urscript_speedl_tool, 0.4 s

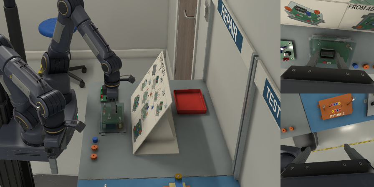R -270 937 1019, 0 100 0, -7 0 -100, 110. L -120 1080 1508, 0 100 0, 4 0 -100, 52. Base. Camera 2002, 0 55 83, 100 0 0

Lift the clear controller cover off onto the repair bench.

speedl(in_tool([0.000, 0.000, 0.000, 0.00, 0.00, 0.00]), a=5) # right
rq_move(0) # right
speedl(in_tool([0.002, 0.001, -0.013, 0.00, 0.00, 0.00]), a=5) # left
rq_move(175) # left
set_base([0.000, 0.000, 0.000])
